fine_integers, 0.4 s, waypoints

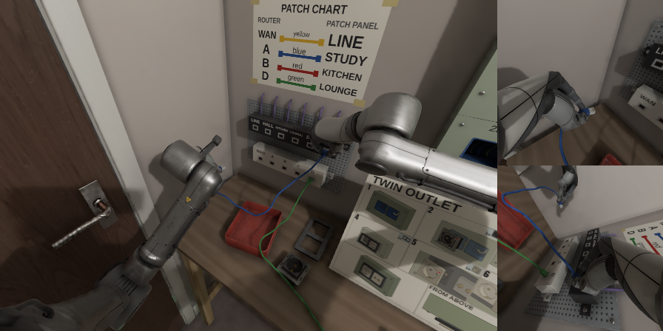R 703 -3 1086, 55 -9 -83, 28 96 8, 1, tips 16 38 134, 18 61 135, 7 48 67, -11 47 60. L 644 317 989, 51 -33 -80, -56 -83 -2, 2, tips 16 -37 134, 18 -62 135, 7 -49 68, -11 -46 60. Base. Head 19 37. Camera 138 30 1430, 76 26 -60, 32 -95 0
70270,-298,108596,3904,25220,-1,52,1650,3814,13420,1752,6133,13534,724,4838,6745,-1108,4723,5961,64435,31668,98934,27005,-8272,9189,195,1635,-3698,13376,1812,-6161,13489,714,-4865,6786,-1105,-4638,6021,0,0,0,3308,6419

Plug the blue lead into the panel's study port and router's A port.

70508,-454,108590,3953,25215,-33,0,2445,7298,11748,2476,2626,11546,711,4892,6697,-1083,4656,5942,64396,31609,98973,27024,-8292,9184,0,2134,-5194,12878,1944,-4733,12972,711,-4864,6797,-1103,-4692,5963,-9,-3,-2,3304,6420
